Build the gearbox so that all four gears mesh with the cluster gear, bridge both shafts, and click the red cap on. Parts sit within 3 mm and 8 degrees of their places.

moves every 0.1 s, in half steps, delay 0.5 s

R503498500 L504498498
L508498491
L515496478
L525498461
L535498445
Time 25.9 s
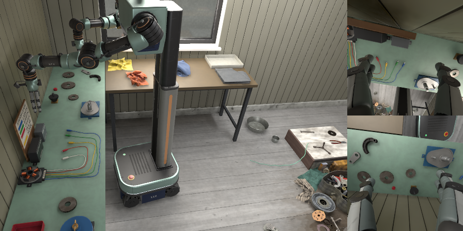C539 R367719651500600500537500407126t500425646i512574647m488574647e426665704 L340727536500600500463500593126t500575645i512426647m488426647e419653537

L546504433500504500500
L557510427500508500500
L570518431500514500500
L577526441500520500500
L583534452500526500500
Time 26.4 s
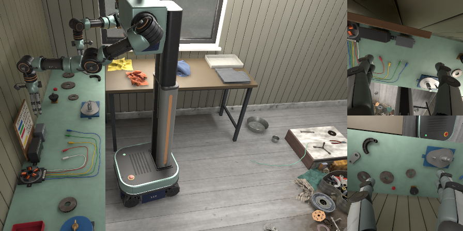C539 R367719651500600500537500407126t500425646i512574647m488574647e426665704 L345727528500600500463500593126t500575645i512426647m488426647e424662536

L584538463500530500500
L588544470500534500500
L587544471500534500500
L584542472499532499500
L581540472500530500500
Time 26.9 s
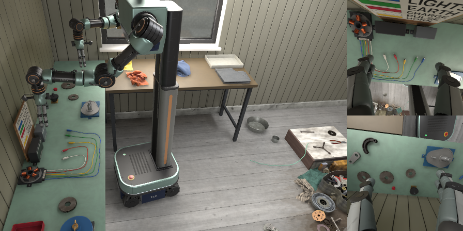C539 R367719651500600500537500407126t500425646i512574647m488574647e426665704 L363733512500600500477500597126t500575645i512426647m488426647e440679533

L571536476500526500500
L556528481500522500500
L542520487500516500500
L528512491500510500500
L520508494500506500500
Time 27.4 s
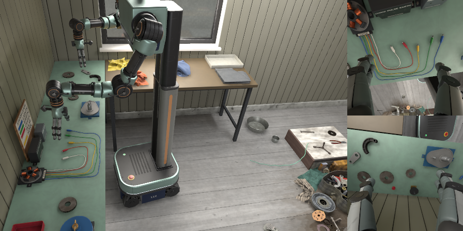C539 R367719651500600500537500407126t500425646i512574647m488574647e426665704 L386745504500600500508500600126t500575645i512426647m488426647e461691532

L513504495500504500500
L508502497
L504500498
hold
hold
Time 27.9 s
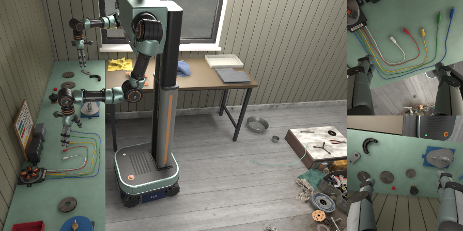C539 R367719651500600500537500407126t500425646i512574647m488574647e426665704 L396750501499600500522500598126t500575645i512426647m488426647e471694530

hold
hold
hold
L504496498
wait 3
B500500498
B501498492
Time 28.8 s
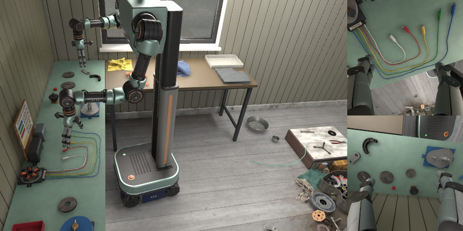C539 R367719651500600500537500407126t500425646i512574647m488574647e426665704 L397751501500600500523500597126t500575645i512426647m488426647e471694530

B503497483
B505495474
B506494466
B507492459
B507491452
B508489445
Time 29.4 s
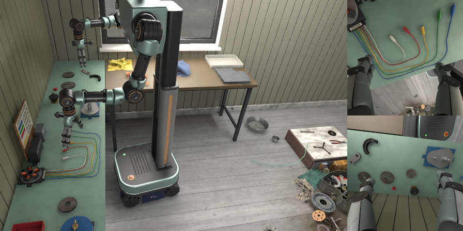C539 R368718653500600500536500407126t500425646i512574647m488574647e428665706 L395750502499600500524500597126t500575645i512426647m488426647e469694530

B509488438
B511487432
B511487429
B512486426
B512485420
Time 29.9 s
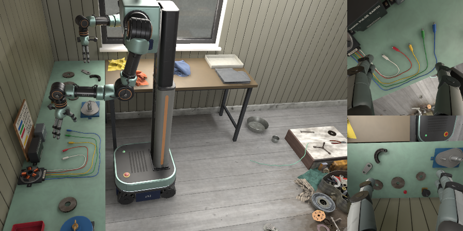C539 R373719672500600500521500402126t500425646i512574647m488574647e442665717 L377750519500600500539500592126t500575645i512426647m488426647e454694537

L503498500 B512484419
B512484418
B513484418
B513484417
B512485419
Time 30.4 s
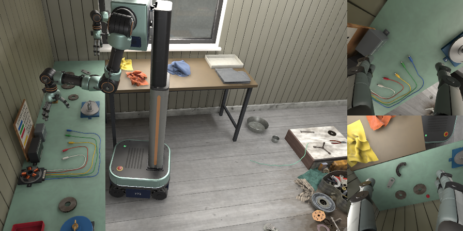C539 R389719704500600500494500400126t500425646i512574647m488574647e468665729 L353750556500600500562500579126t500575645i512426647m488426647e431694552

B512485422
B512486426
B511487431
B510488435
B509488439
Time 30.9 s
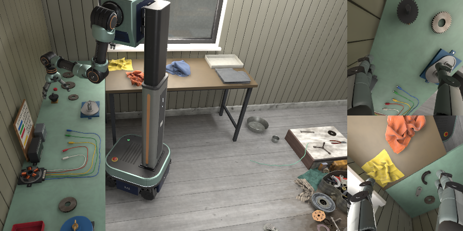C539 R418719734500600500464500407126t500425646i512574647m488574647e501665733 L338750604500600500583500556126t500575645i512426647m488426647e411694577

B508490447
B507491452
B507493460
B505494470
R498496496 B504496477
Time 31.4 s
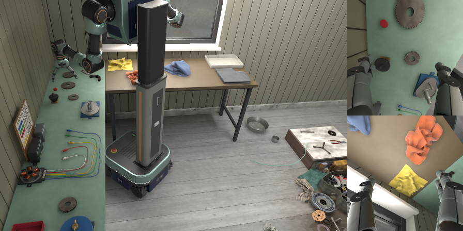C539 R450719752500600500441500420126t500425646i512574647m488574647e528665729 L338750648500600500595500532126t500575645i512426647m488426647e401694601

B502497485
B501499493
hold
hold
hold
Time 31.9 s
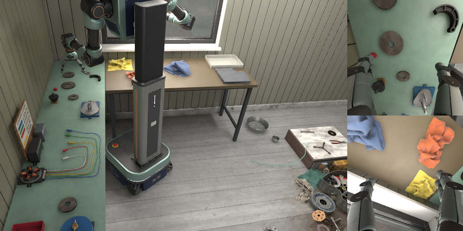C539 R470719758500600500429500430126t500425646i512574647m488574647e542665724 L343750672500600500599500517126t500575645i512426647m488426647e399694615

hold
hold
hold
hold
L493508496t500492500i500508500m500508500
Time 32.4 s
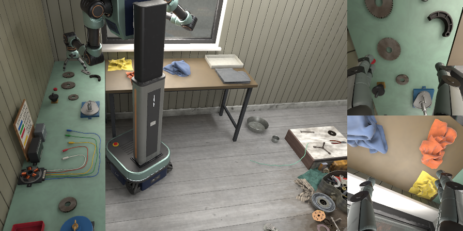C539 R472718758500600500428500431126t500425646i512574647m488574647e544665724 L344750675500600500599500515126t500575645i512426647m488426647e399694616

L481520494500498500500t500490501i500504501m500504501
L470536491500496500500t500489503i500508502m500508502
L461546491500496500500t500498499i500504499m500504499
L456554489500496500500i500502499m500502499
L453556489500494500500t500501498i500501499m500501499
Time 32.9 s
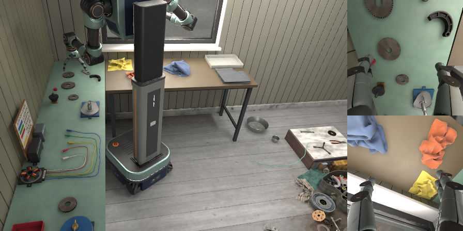C539 R472719758500600500428500431126t500425646i512574647m488574647e544665724 L344751675500600500599500515126t500573646i512428647m488428647e398694616

L461550489t500498499i500502499m500502499
L471538493501496501500t500493502i500506501m500506501
L483526495t500482503i500515502m500515502
L490518496t500497501i500503501m500503501
L496512496t500493500i500506500m500506500
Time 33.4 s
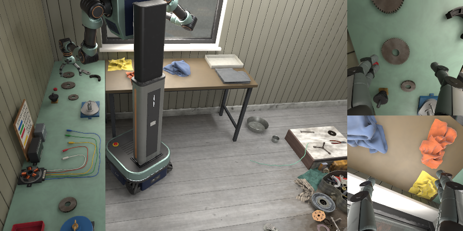C539 R472719758500600500428500431126t500425646i512574647m488574647e544665724 L333764673500600499598500520114t500566646i512435647m488435647e388692617

L497506497t500510497i500493498m500493498
L499502499t500508498
hold
hold
hold
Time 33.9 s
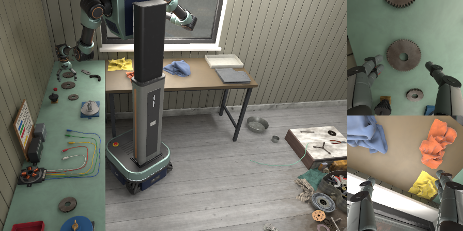C539 R472719758500600500428500431126t500425646i512574647m488574647e544665724 L328772671500600500598500521094t500555647i512444648m488444648e383690619

hold
L500510497
L499524499
L499534499
L499536499
L501530499
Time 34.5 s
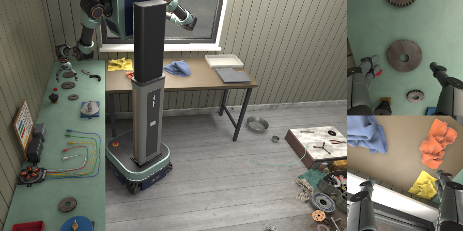C539 R472719758500600500428500431126t500425646i512574647m488574647e544665724 L328772672500600500598500521107t500563646i512438646m488438646e383690619

L501520499
L501512499
L500508497
hold
hold
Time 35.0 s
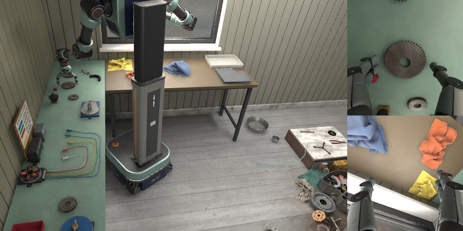C539 R472719758500600500428500431126t500425646i512574647m488574647e544665724 L328781672500600500598500521107t500563646i512438646m488438646e380688623

hold
L503502497t500494500i500505500m500505500
L503500497t500493500i500506500m500506500
Li500506500
L501500496i500506500m500507500
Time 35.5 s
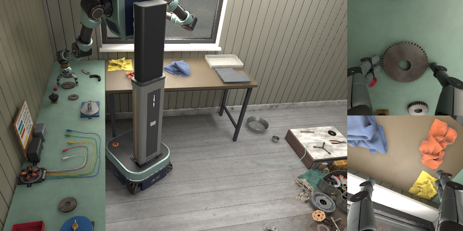C539 R472719758500600500428500431126t500425646i512574647m488574647e544665724 L328782672499600500598501521108t500563645i512438646m488438646e379687624

Li500507501m500507501
Li500507501m500507501
Lt500497500i500506500m500506500
Lt500496500i500505500m500501500
Lt500500501i500501500m500501500
Lt500492501i500507501m500508501
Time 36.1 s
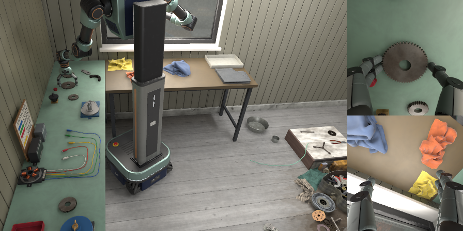C539 R472719758500600500428500431126t500425646i512574647m488574647e544665724 L328782672500600500598500521095t500558645i512446646m488446646e379687623

Lt500483501i500514501m500515501
Lt500476499i500520500m500521500
hold
Lt500475498i500520499m500521499
hold
Li500521499
hold
L503498497500500497500
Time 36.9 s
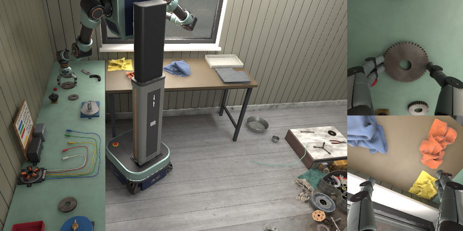C539 R472719758500600500428500431126t500425646i512574647m488574647e544665724 L327782672499600500598501521088t500554646i512449647m488448647e380687623

L505486494
L510472490501502499500
L516454477501508501500
L531444458500514500500
L550446435500520500500
L560456424500526500500
L564468420500528500500
L564474420500528500500
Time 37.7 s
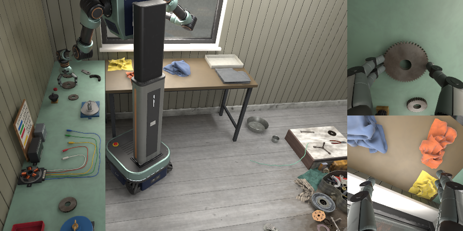C539 R472719758500600500428500431126t500425646i512574647m488574647e544665724 L330778669500600500598500519088t500554646i512450647m488449647e384690618

L562476421500526500500
L562476421501526499500
L564476420500526500500
L565476418500528500500
L565476418500528500500
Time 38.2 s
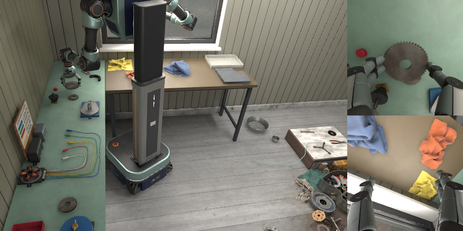C539 R472718758500600500428500431126t500425646i512574647m488574647e544665724 L346769649500600500600500496088t500554646i512450647m488449647e400695594

L564476420500526500500
L564476420499526499500
L564476420499526499500
L564478420500526500500
L562478424501526499500
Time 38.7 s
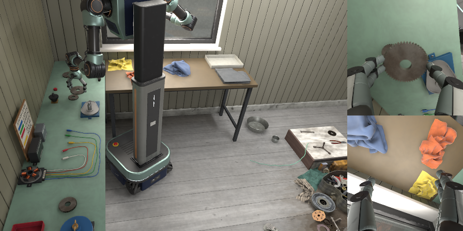C539 R472718758500600500428500431126t500425646i512574647m488574647e543665724 L363763628500600500595500470088t500554646i512450647m488449647e414689568

L553480434501522499500
L542486449500516500500
L529492466500510500500
L518496478499508499500
L509500487
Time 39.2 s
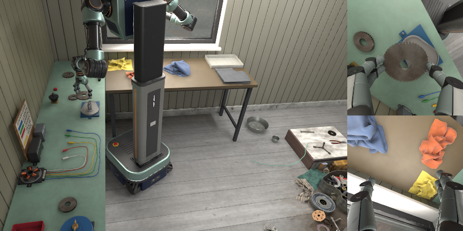C539 R472718758500600500428500431126t500425646i512574647m488574647e543665724 L380759607500600500585500448088t500554646i512450647m488449647e421672544

L505502491
L503500497
L501496499500502500500
hold
Lt500479497i500518498m500519498
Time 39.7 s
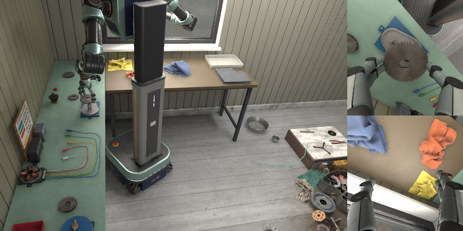C539 R472718758500600500428500431126t500425646i512574647m488574647e543665724 L388758598501600500580500439088t500554646i512450647m488449647e422662537

L501506499t500481495i500519496m500520496
Lt500500502i500502501m500501501
Lt500500503i500501502m500501502
Lt500501503i500500502m500500502
Lt500497501i500503501
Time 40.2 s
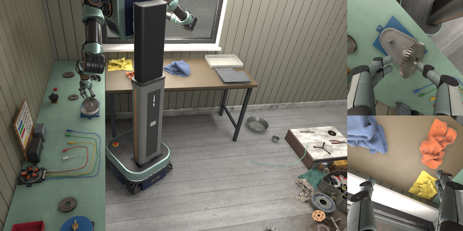C539 R472718758500600500428500431126t500425646i512574647m488574647e543665724 L388758598501600500579500439044t500530644i512469646m488469646e422662536

Lt500495500i500504500m500504500
Lt500495500i500505500m500504500
Lt500495500i500505500m500504500
Lt500495500i500505500m500504500
Lt500495500i500505500m500504500
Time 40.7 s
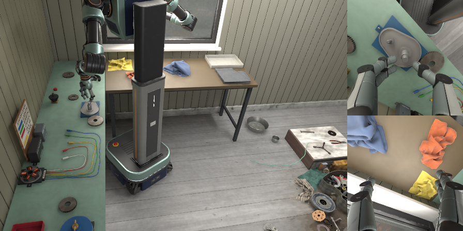C539 R472718758500600500428500431126t500425646i512574647m488574647e543665724 L388759598501600500579500439030t500523645i512476646m488476646e423663537

Lt500495500i500505500m500504500
Lt500495500i500505500m500504500
Lt500495500i500505500m500504500
Lt500495500i500505500m500504500
Lt500495500i500505500m500504500
